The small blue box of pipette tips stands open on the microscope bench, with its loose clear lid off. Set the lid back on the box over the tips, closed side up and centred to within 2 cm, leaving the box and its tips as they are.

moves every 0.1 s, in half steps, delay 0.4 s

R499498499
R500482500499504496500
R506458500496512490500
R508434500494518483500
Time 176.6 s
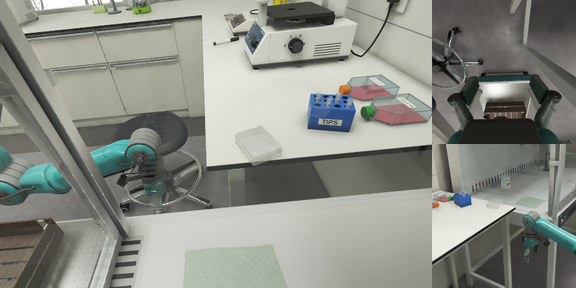C539 R448647362500600500504500400096

R510414499493524479500
R513404499494528477500
R513402499496528476500
R513404499497528475500
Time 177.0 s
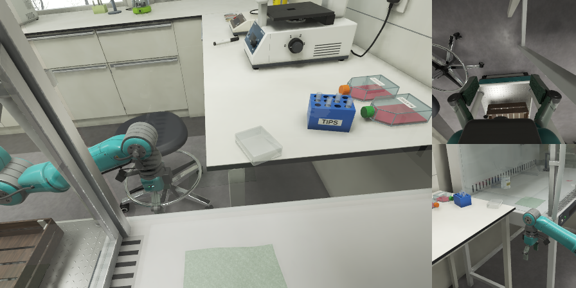C539 R449643362503600498500498400096

R513404499497528475500
R513404499497528475500
R513404499499528473500
R513404499500526472500
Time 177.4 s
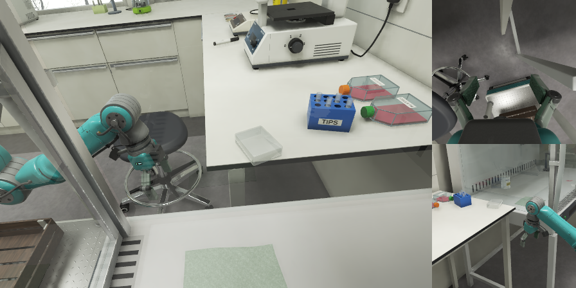C539 R452621362522597491478496403096

R516404499502526473500
R523406497504526473500
R530408499504526473500
R545414497504528476500
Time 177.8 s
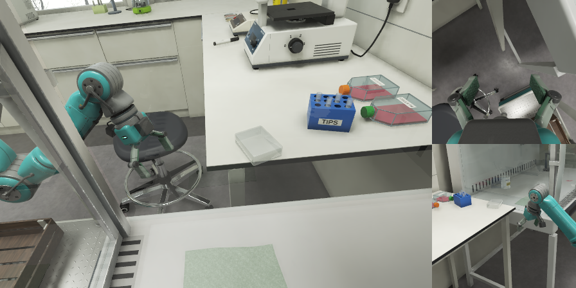C539 R455600361538591484457502410096

R565420498504528479500
R582436498504528484500
R593454498506530492500
R602474498506530500500
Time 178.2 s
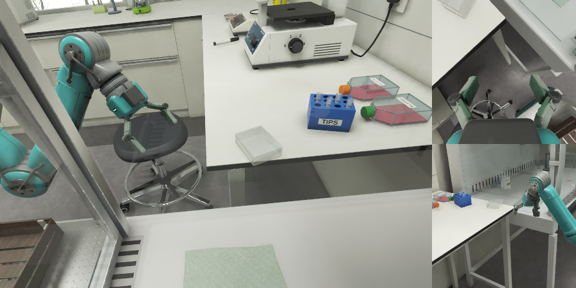C539 R461580361552583477442515420096

R605488498504528504500
R606496496503526509500
R606500496503526511500
R596502498501524513500
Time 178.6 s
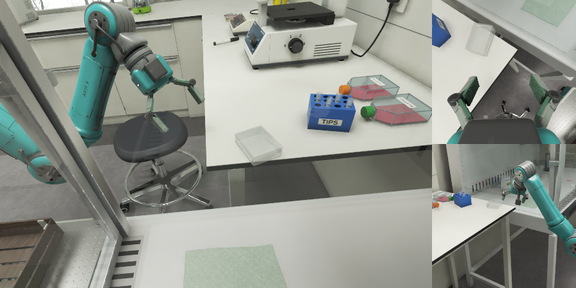C539 R480568360552579468427523436096

R582502498500520511500
R562500498499516510500
R542500497499510507500
R523500500500506503500
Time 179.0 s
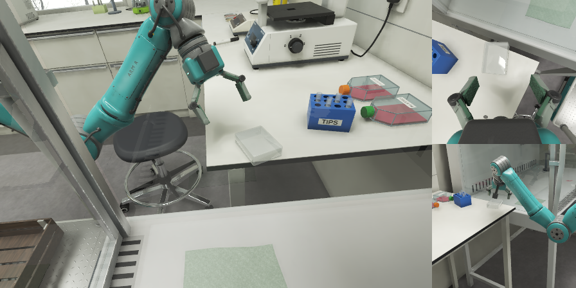C539 R504567360538583460413518454096

R507500499
hold
hold
hold
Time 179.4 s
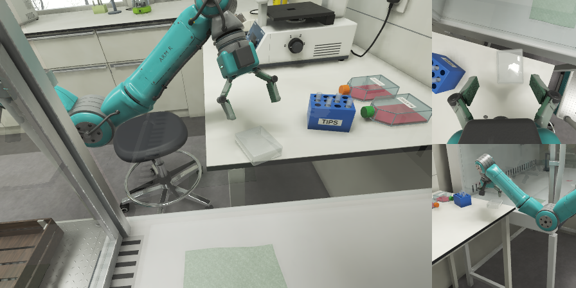C539 R516568359528585456408511463096

hold
hold
hold
R497496500
hold
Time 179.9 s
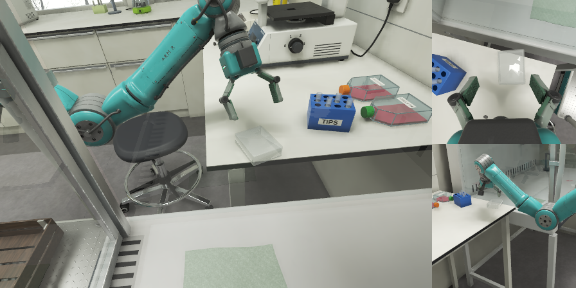C539 R517568359528585456407511464096

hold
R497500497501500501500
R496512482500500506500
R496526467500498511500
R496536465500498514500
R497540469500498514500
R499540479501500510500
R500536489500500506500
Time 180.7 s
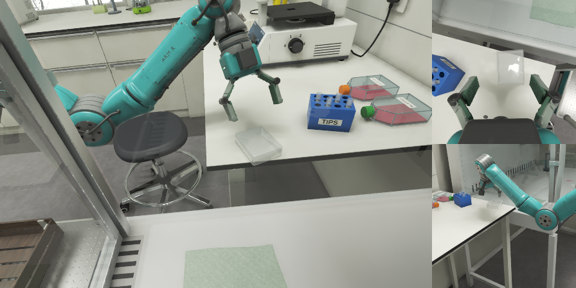C539 R517569358526586456407510464096

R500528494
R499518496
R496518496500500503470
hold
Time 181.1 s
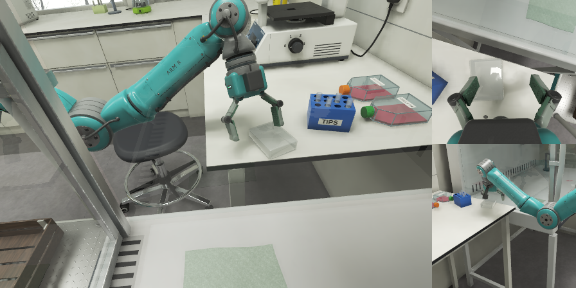C539 R516578351518588457407501463096

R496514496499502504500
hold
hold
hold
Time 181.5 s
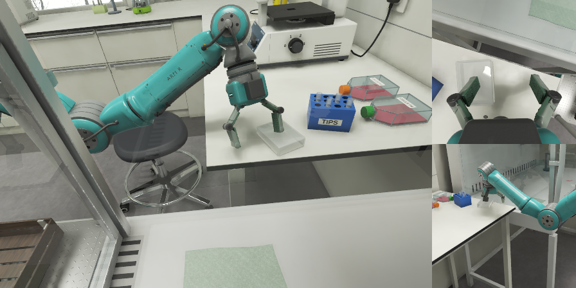C539 R517581351519588457407502462096

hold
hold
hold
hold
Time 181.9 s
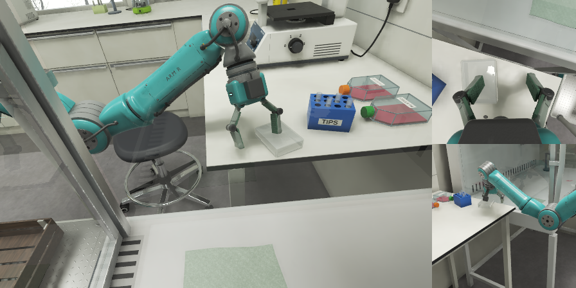C539 R517580351521588458407504463080

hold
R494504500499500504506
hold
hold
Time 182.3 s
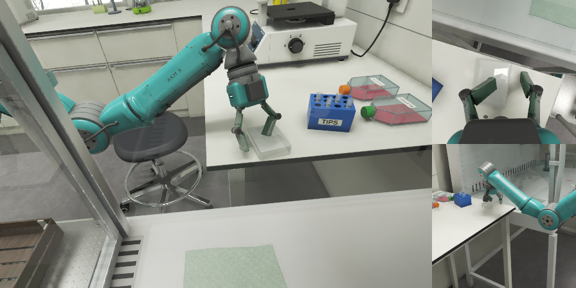C539 R517582351519589457407502463063

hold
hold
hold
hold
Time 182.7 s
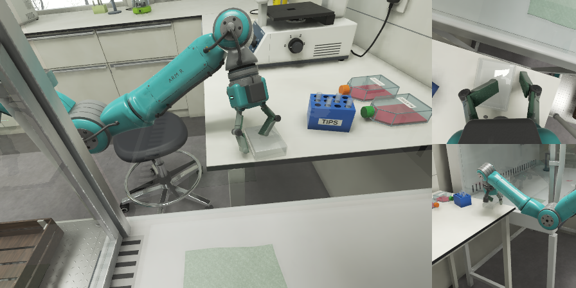C539 R517582350517589457407500463061

R497478500499500499500
R499458504499502496526
R503452514499510490500
R506460525496520487500
R508472537494526486500
R510482541494526486500
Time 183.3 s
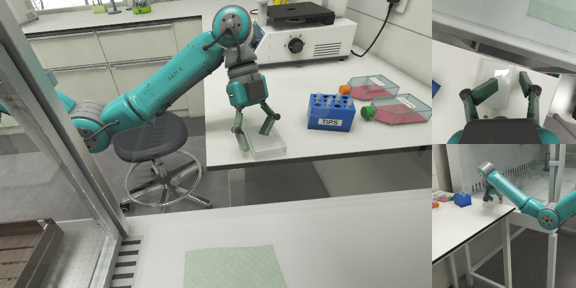C539 R517580351518588456407500463061

R507486535494520489500
R504490524497514491500
R501494513499508496500
hold
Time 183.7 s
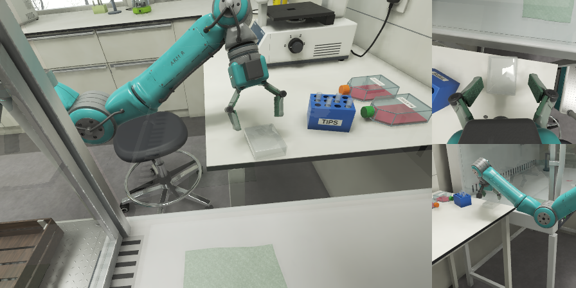C539 R519573357519585451403508478094

hold
hold
hold
R499516484501498507500
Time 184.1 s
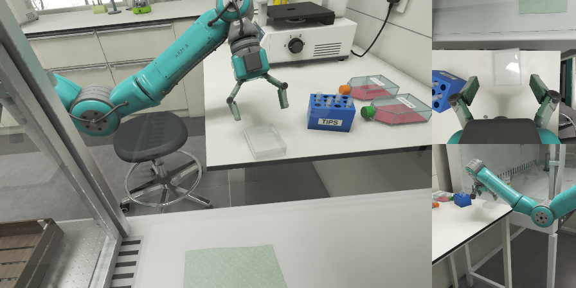C539 R520572361518583447402513487096

R502534470500498514500
R503540466500498517500
R502536473501496516500
R500528477
R500520480500500503500
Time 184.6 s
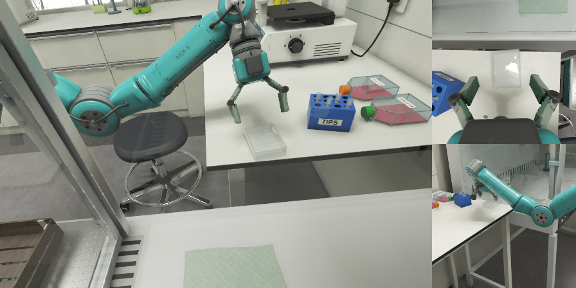C539 R520574359515584448401509486096

R500510489
hold
R497498500
R497498500500500500470
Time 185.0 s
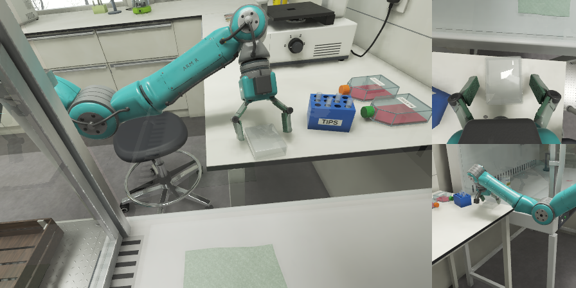C539 R521582354509585448401500484096

hold
hold
hold
hold
hold
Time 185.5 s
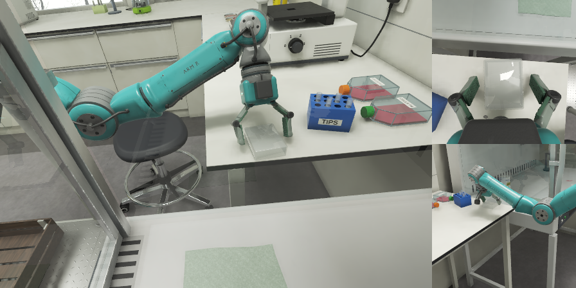C539 R521583353508585448401500484096

hold
hold
R504482501501494501495
R510464501503488500500
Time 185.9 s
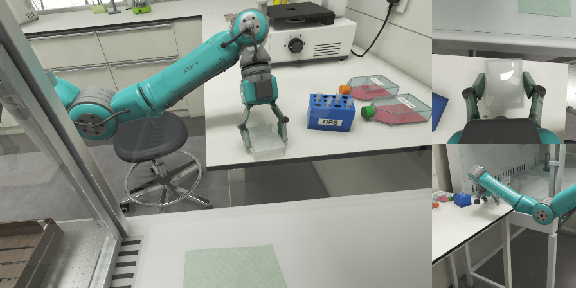C539 R521583353508585448401500484070

R517450503506478503500
R523444503507468504500
R528438503508464503500
R531440503507464501500
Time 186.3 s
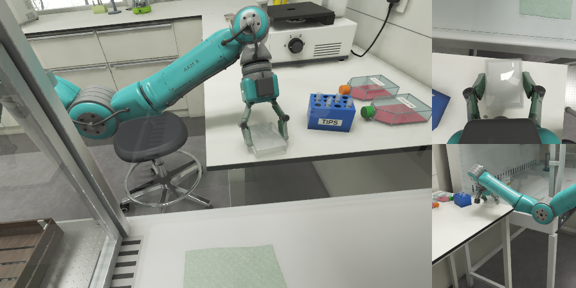C539 R522581353509585449402499481069

R537442503506462500500
R544448505504462501500
R552458507503462500500
R558472507503462497500
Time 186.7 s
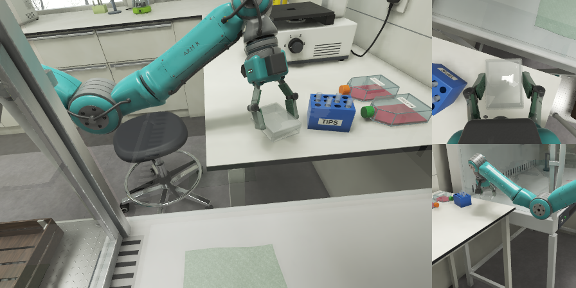C539 R527569354518588457409499459068

R562484509501462496500
R564492513501462496500
R562498523500462494500
R556500531499462493500
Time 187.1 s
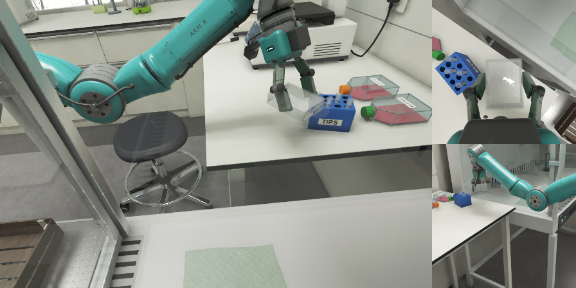C539 R538559355529590466424499434068

R552500541497462491500
R548502546497462491500
R538502544496466493500
R527502538496474493500
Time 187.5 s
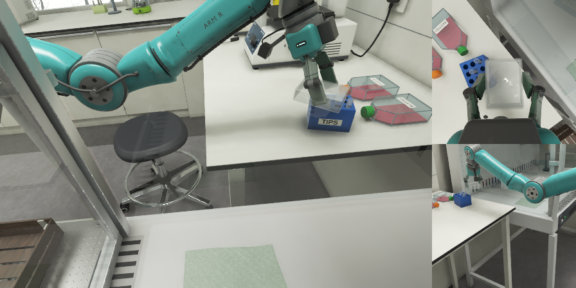C539 R552558359539589476446501416068

R517500531497484494500
R510500521500492497500
R504500510501496499500
R500500503
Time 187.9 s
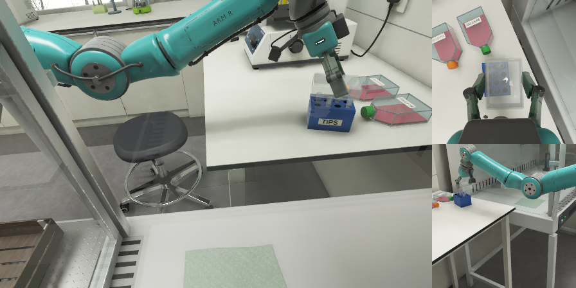C539 R562559368549586485470500405068

R497500500
hold
hold
hold
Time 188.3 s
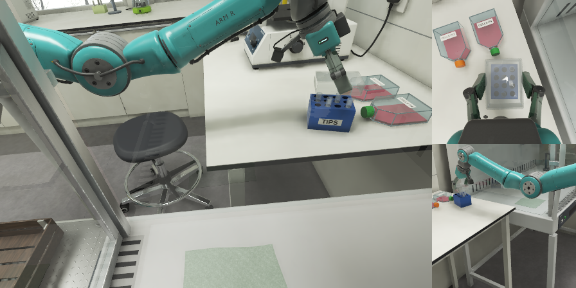C539 R565559372551585487476500403068

hold
R496506499
R494518497499500501500
R496524496
R499522499
R497520500
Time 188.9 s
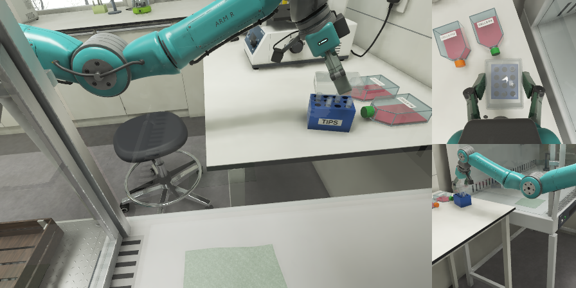C539 R565560372551585487476500403068

R497516500
R497512500
R497508500
hold
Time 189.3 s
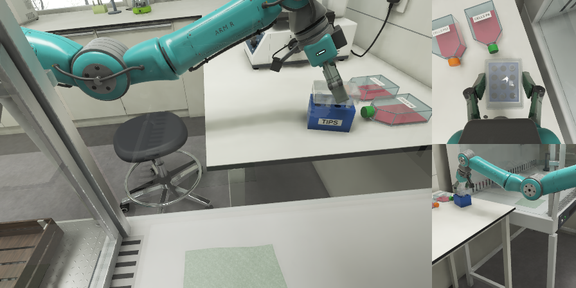C539 R564566371551585487476499403068

hold
R497496500
hold
hold
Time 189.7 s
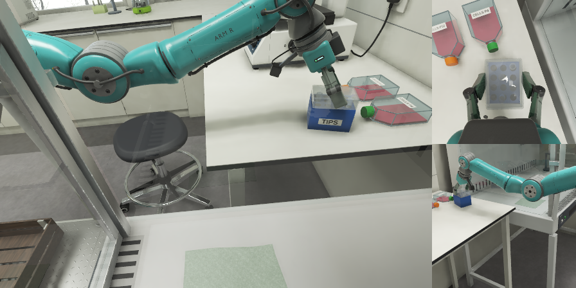C539 R564568371551585487476500403069

hold
R499498499500500500515
hold
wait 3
R497496500
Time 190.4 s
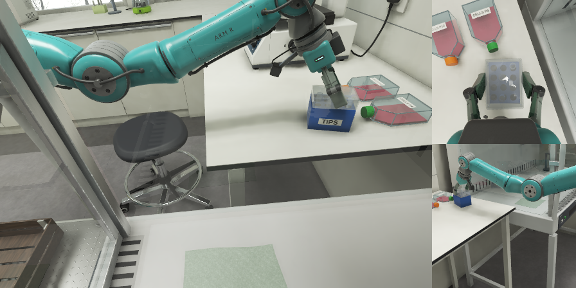C539 R564568371551585487476500403068

R497488500500500500512
R494470500
R486448503
R469432508
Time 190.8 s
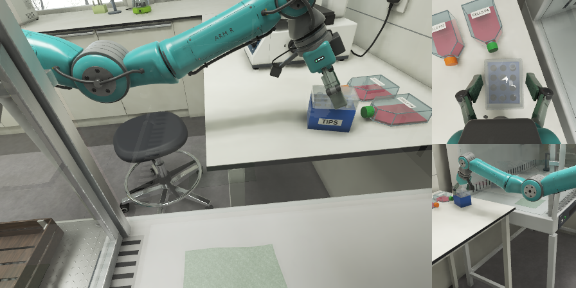C539 R564568371551585487476499403084

R455430511
R449444511
R453460510500500500500
R463474508
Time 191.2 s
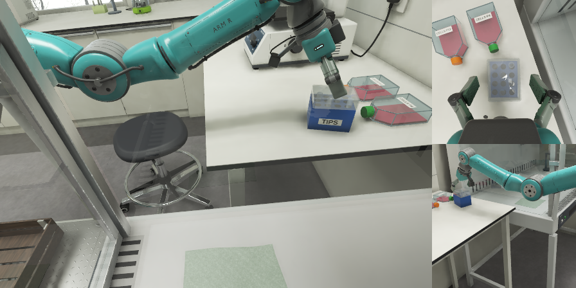C539 R563562372551585487476500403096

R476482504
hold
hold
hold
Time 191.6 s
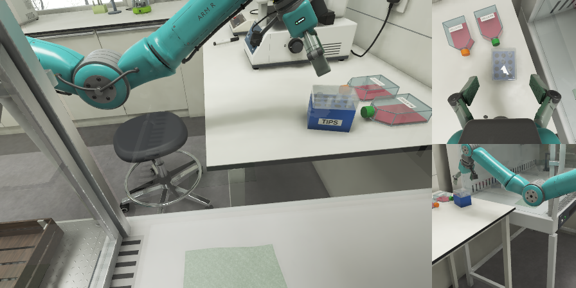C539 R552550374551585487476500403096

hold
hold
hold
hold
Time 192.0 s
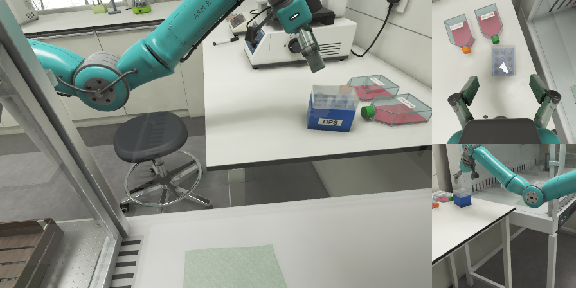C539 R551549375551585487476500403096

hold
hold
hold
hold
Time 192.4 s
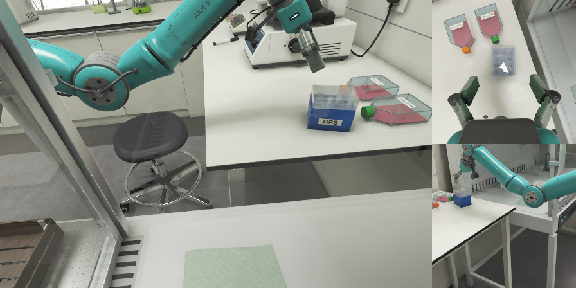C539 R551549375551585487476500403096

hold
hold
hold
hold
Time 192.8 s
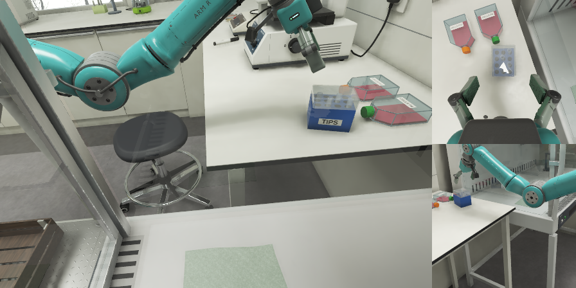C539 R551549375551585487476500403096

done
